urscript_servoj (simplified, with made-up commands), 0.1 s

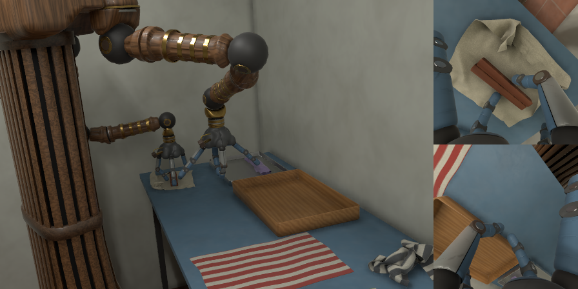R joints 73 87 -128 139 58 -68 7, 390 -310 189, 0 0 -100, 42 91 0, 17, tips 0 -18 179, 146 0 157, 0 18 179, -146 0 157. L joints 81 27 -108 107 26 -98 1, 511 220 21, 0 0 -100, -85 52 0, 43, tips 0 31 179, 145 0 158, 0 -32 178, -146 0 157. Torso joints 513. Base. Camera -579 -1548 725, 59 76 -26, 77 -63 -8
right: servoj([1.2794, 1.5239, -2.2266, 2.4220, 1.0131, -1.1932, 0.1256])
right: rq_move(233)
right: set_thumb([0.000, -0.018, 0.179])
right: set_index([0.146, 0.000, 0.157])
right: set_middle([0.000, 0.018, 0.179])
right: set_ring([-0.146, 0.000, 0.157])
left: servoj([1.4203, 0.4724, -1.8827, 1.8753, 0.4471, -1.7046, 0.0143])
left: rq_move(198)
left: set_thumb([0.000, 0.031, 0.179])
left: set_index([0.145, 0.000, 0.158])
left: set_middle([0.000, -0.032, 0.178])
left: set_ring([-0.146, 0.000, 0.157])
set_torso([0.513])
set_base([0.000, 0.000, 0.0000])

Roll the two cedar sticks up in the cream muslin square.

right: set_thumb([0.000, -0.019, 0.179])
right: set_ring([-0.147, 0.000, 0.157])
left: servoj([1.4185, 0.4739, -1.8777, 1.8851, 0.4501, -1.7148, 0.0163])
left: set_thumb([0.000, 0.032, 0.179])
left: set_index([0.146, 0.000, 0.158])
left: set_middle([0.000, -0.031, 0.178])
left: set_ring([-0.146, 0.000, 0.158])
set_base([0.000, 0.000, -0.0002])
